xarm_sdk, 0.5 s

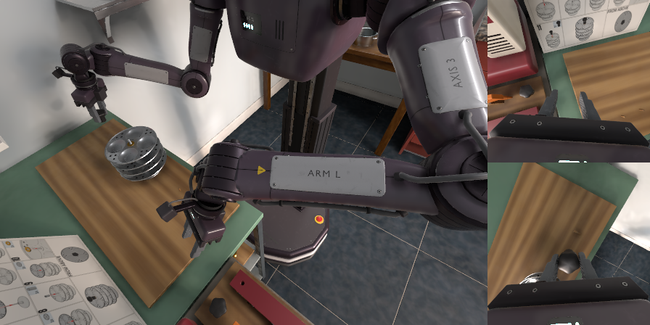R 449 -523 973, 15 -14 -98, -80 -61 -3, 38. L 513 93 947, 48 -14 -86, -28 -96 0, 42. Base. Camera 537 346 1460, -41 -49 -77, -69 72 -9
right.set_servo_cartesian([448.7, -522.6, 972.9, -178.2, -11.7, -53.1])
right.set_gripper_position(293)
left.set_servo_cartesian([512.9, 92.7, 947.1, -179.9, -30.2, -16.6])
left.set_gripper_position(326)
base.move(0.0, 0.0, 0.0)

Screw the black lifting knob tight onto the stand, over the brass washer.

right.set_servo_cartesian([439.2, -414.1, 1010.2, -178.5, -20.4, -42.8])
right.set_gripper_position(221)
left.set_servo_cartesian([512.9, 93.4, 947.1, -179.9, -30.2, -16.6])
